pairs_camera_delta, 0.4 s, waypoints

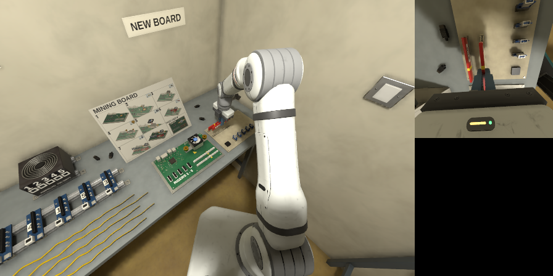R 79 -87 861, -2 57 82, 64 64 -43, 5. Base. Head 11 51. Camera 694, 0 -63 -78

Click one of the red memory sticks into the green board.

position x=-42 y=+41 z=-77 rotation rx=+11.7 ry=-2.8 rz=+2.3 grip=-5 | base forward=+0 left=+0 turn_left=+0.0
